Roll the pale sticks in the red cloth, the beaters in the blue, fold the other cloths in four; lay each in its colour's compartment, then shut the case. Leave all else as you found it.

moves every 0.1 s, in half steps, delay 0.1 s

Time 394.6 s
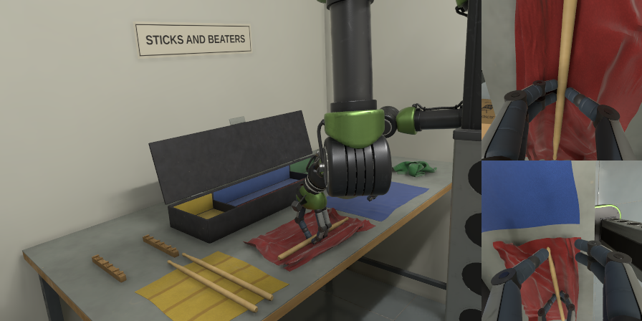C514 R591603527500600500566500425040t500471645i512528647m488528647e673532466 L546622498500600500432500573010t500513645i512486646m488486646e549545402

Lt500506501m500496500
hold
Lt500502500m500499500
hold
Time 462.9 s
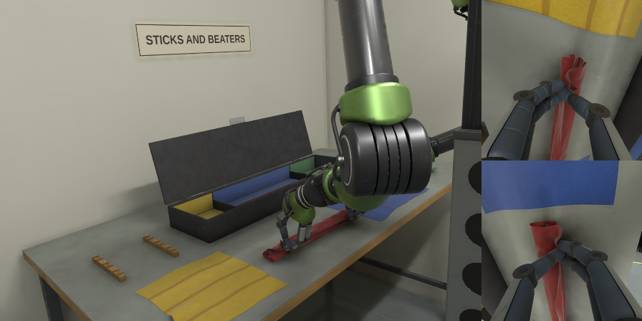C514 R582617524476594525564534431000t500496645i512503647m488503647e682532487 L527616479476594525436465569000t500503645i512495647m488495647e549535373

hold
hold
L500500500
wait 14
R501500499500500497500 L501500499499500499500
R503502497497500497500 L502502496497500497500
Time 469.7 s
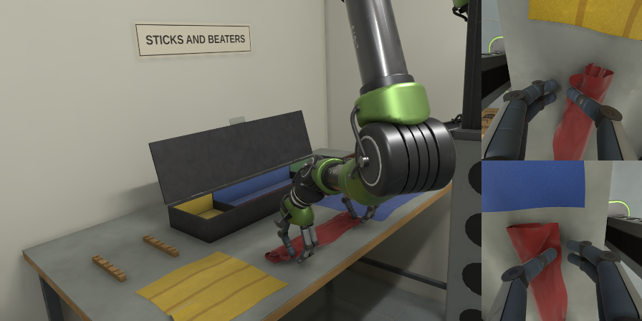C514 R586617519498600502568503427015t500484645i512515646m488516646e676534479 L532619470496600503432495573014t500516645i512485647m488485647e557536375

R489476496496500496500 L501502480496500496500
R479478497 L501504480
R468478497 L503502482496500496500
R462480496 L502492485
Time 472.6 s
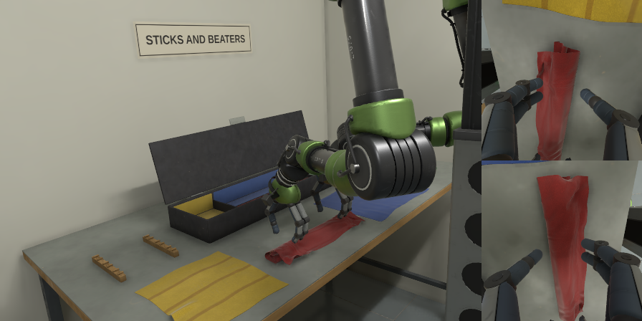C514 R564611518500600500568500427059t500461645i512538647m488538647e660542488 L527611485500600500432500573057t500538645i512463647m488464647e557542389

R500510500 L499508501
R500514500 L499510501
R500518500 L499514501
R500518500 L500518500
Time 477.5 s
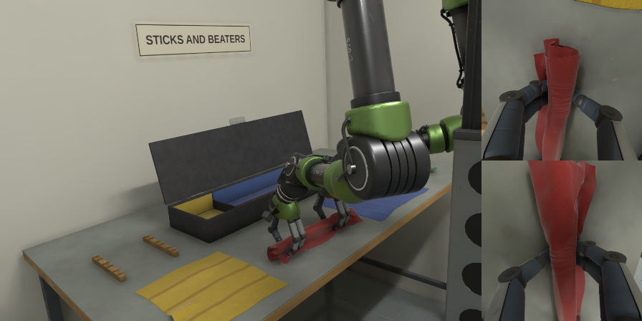C514 R564622519500600500568500427018t500484643i512519645m488518645e658543488 L527622486500600500432500573015t500514643i512483646m488482646e557543392

Rt500504499i500496500
hold
Rt500505499i500495499m500495499 Lt500494498
hold
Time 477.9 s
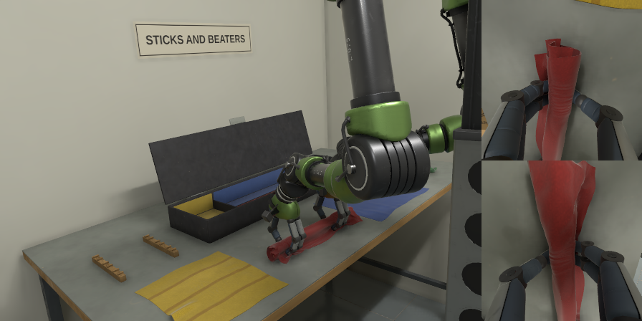C514 R564622519500600500568500427017t500484644i512518645m488517646e658543488 L527622486500600500432500573013t500514643i512484646m488484646e557543392

Rm500495499 Lt500494499i500504499m500504499
Rt500505499i500495499
Rm500495499
Rt500506498 Li500505499m500505499
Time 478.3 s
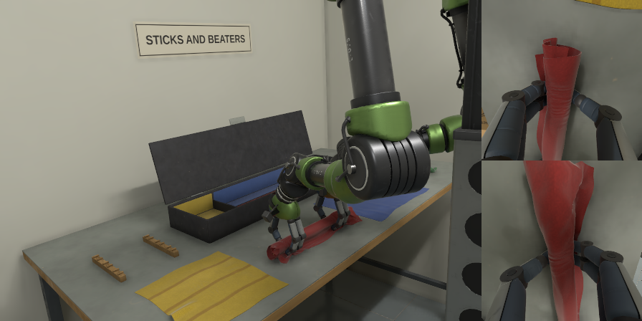C514 R564622519500600500568500427015t500484644i512516645m488516645e658543488 L527622486500600500432500573012t500514644i512485645m488484645e557543392

Ri500495499m500494499
R500500500 L501500499
R500498500 L501496499t500493497
R500494500t500506498 L501492499t500493498i500505499m500505499
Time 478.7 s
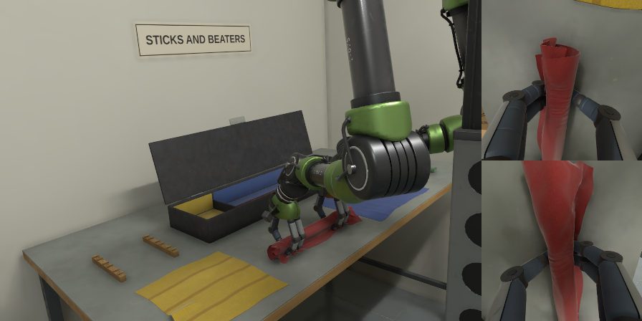C514 R564622519500600500568500427014t500485644i512516646m488515646e658543488 L527622486500600500432500573011t500513644i512486646m488485645e557543392

R500488500 L500488500
R499484501i500495498 L501486499
R500482500 L501484499t500493498i500506498m500506498
R500484500t500507498i500494498 L501482499m500506498
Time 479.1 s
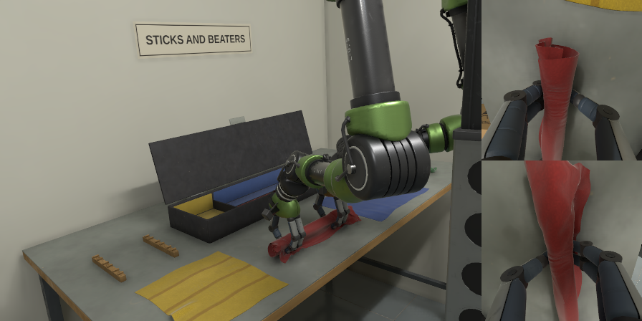C514 R564620519500600500568500427014t500485644i512516646m488516646e658543488 L527620486500600500432500573007t500511644i512487646m488486646e557543391

R500484500t500506498i500495499 L501482499t500495498i500504499
R499484501t500505498i500495499m500494498 L501484499i500504499m500505499
R499484501t500502500i500498500m500496499 L501484499
R499482501t500501500m500497499 L501484499t500496499
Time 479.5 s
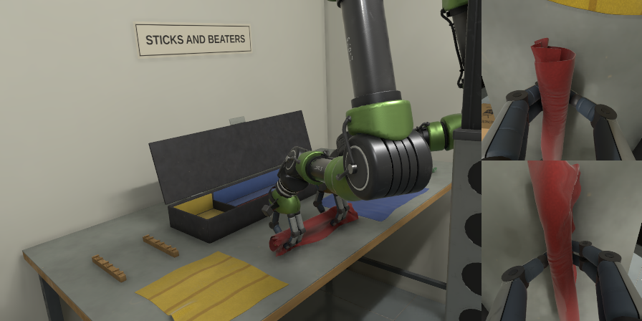C514 R564618519500600500568500427011t500487644i512515646m488515646e658543488 L527618485500600500432500573000t500507643i512490645m488489645e557542390

R500484500t500502500 L501484499
R500486500 L501486499
R500490500m500496499 L501488499t500496499m500504499
R500492500 Li500503500
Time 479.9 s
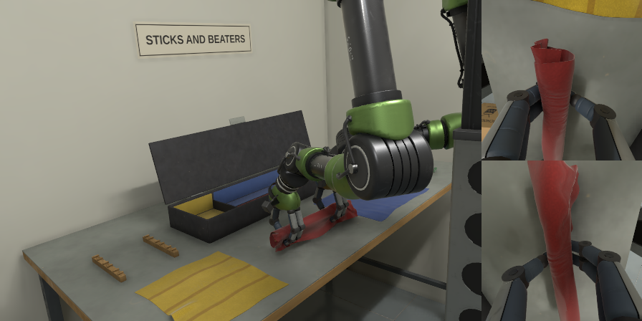C514 R564615519500600500568500427012t500486644i512515646m488515646e659543488 L527615485500600500432500573000t500506643i512491645m488490645e557542390

Lm500504499
Lt500496498i500504499
Rt500503499 Lt500495498m500505498
Ri500497499
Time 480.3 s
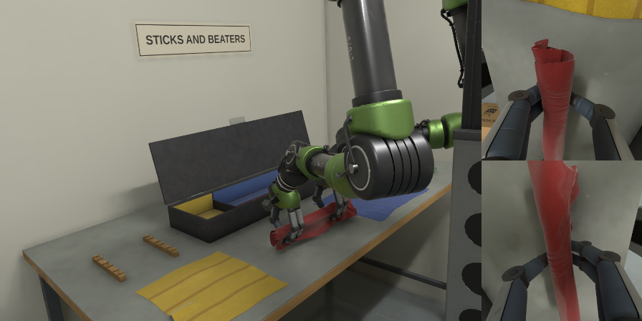C514 R564614519500600500568500427012t500486644i512515646m488515646e659543488 L527614485500600500432500573000t500506643i512492645m488491645e557542390

hold
Li500504499
hold
hold
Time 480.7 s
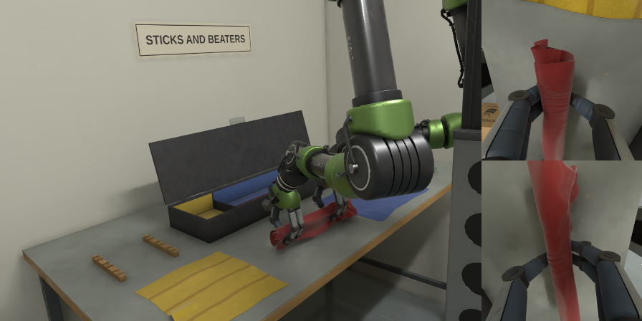C514 R564614519500600500568500427012t500486644i512515646m488515646e659543488 L527614485500600500432500573000t500505643i512492645m488491645e557542390

Rt500504499
Rt500505499i500496499m500495499
Rt500506498m500494498
Rt500507498i500495499m500493498
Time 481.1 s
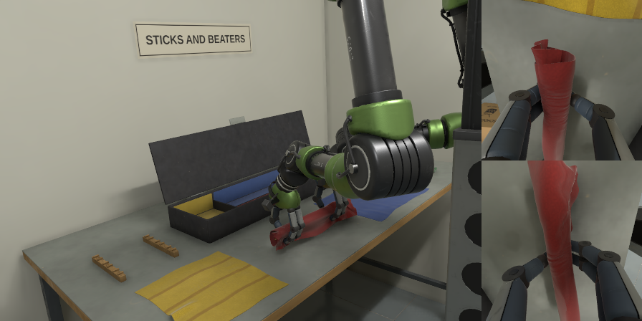C514 R564614519500600500568500427011t500486645i512514646m488515647e659543488 L527614485500600500432500573000t500505643i512492645m488491645e557542390

Rt500503499i500497499m500495499
hold
Rt500504499
hold
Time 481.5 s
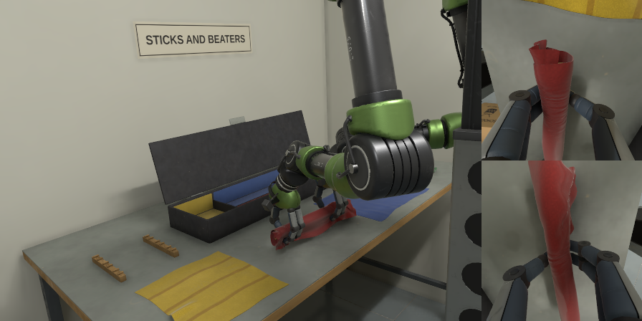C514 R564614519500600500568500427011t500486645i512514646m488515647e659543488 L527614485500600500432500573000t500505643i512492645m488491645e557542390

Rm500495498
hold
Ri500497499
hold
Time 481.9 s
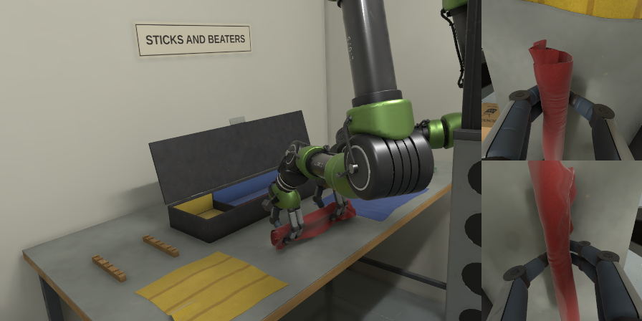C514 R564614519500600500568500427011t500486645i512514646m488514647e659543488 L527614485500600500432500573000t500505643i512492645m488491645e557542390

hold
hold
hold
hold
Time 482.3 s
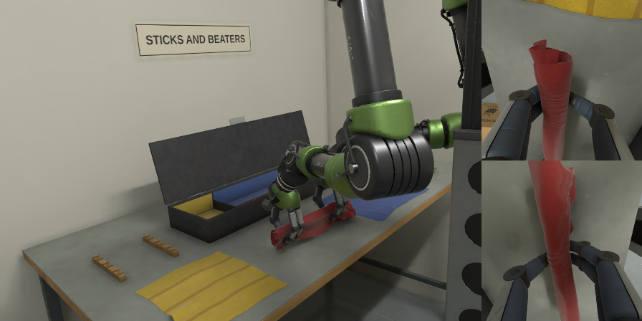C514 R564614519500600500568500427011t500486645i512513646m488514647e659543488 L527614485500600500432500573000t500505643i512492645m488491645e557542390

hold
hold
hold
B500497500
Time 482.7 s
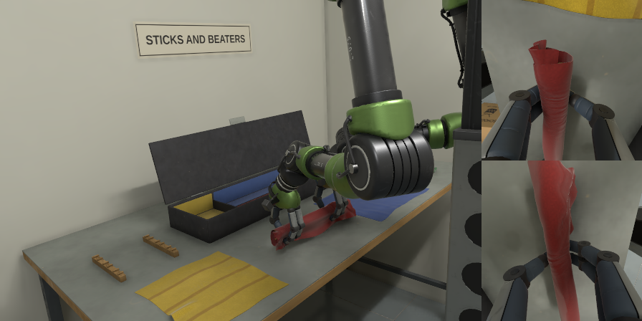C514 R564614519500600500568500427011t500486645i512513646m488514647e659543488 L527614485500600500432500573000t500505643i512492645m488491645e557542390

B500488500
B500474500
B500459500
B500448500
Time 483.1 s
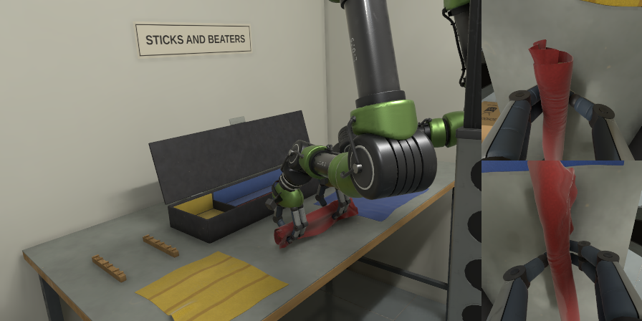C514 R568614523501600501568500427011t500486645i512513646m488514647e662543491 L531614489501600501432500573000t500505643i512492645m488491645e561542393

B500441500
B500440500
B500442500
B500450500
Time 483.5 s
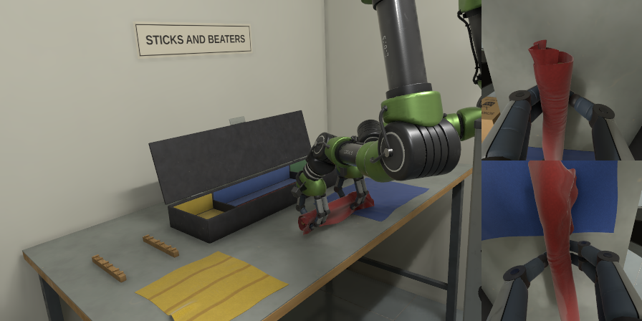C514 R587614541500600500568500427011t500486645i512513646m488514647e679543507 L550614507500600500432500573000t500505643i512493645m488491645e577542409

B500460500
B500474500
B500488500
hold
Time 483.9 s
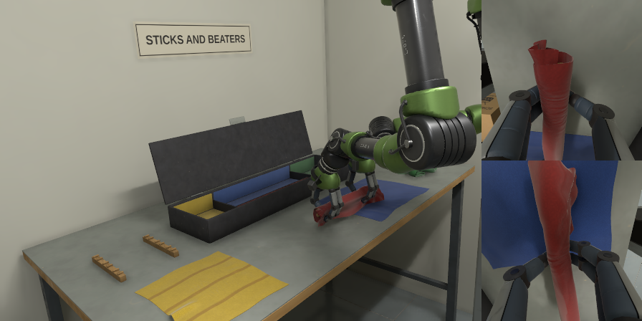C514 R598614551500600500568500427010t500486645i512513646m488514647e692543519 L561614517500600500432500573000t500505643i512493645m488492645e591542421

Lm500504499
hold
Li500504498
hold
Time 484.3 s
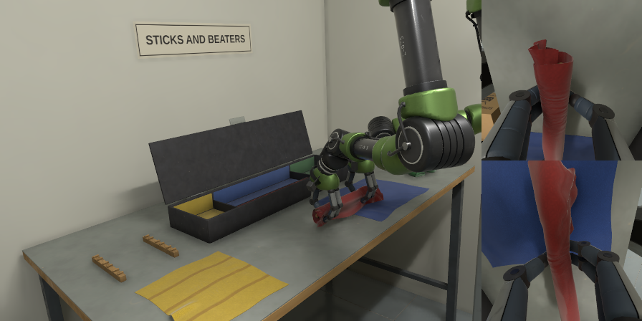C514 R596614550500600501568500427010t500486645i512513646m488514647e692543519 L560614516500600500432500573000t500505643i512493645m488492645e590542421

hold
hold
hold
hold
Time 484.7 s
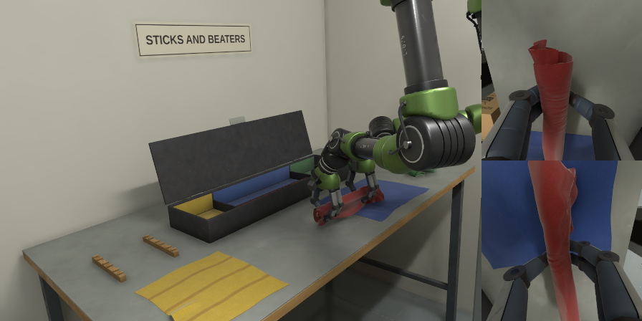C514 R597614550500600500568500427010t500486645i512513646m488514647e692543519 L560614517500600500432500573000t500505643i512493645m488492645e590542421

hold
hold
hold
hold
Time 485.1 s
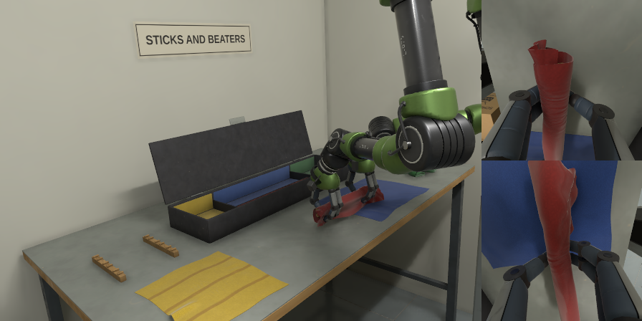C514 R597614550500600500568500427010t500486645i512513646m488514647e692543519 L560614516500600500432500573000t500505643i512493645m488492645e590542421

hold
hold
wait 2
R496492504 L496492504
R491482511 L491482511
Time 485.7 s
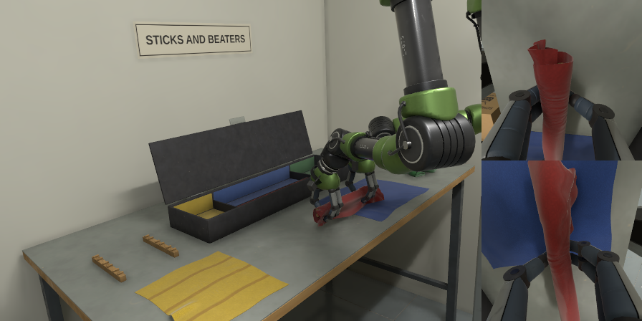C514 R597614550500600500568500427010t500486645i512513646m488514647e692543519 L560614516500600500432500573000t500505643i512493645m488492645e590542421

R483470520 L483470520
R477462526 L477462526
R473456530 L473456530
R471454531 L471456531
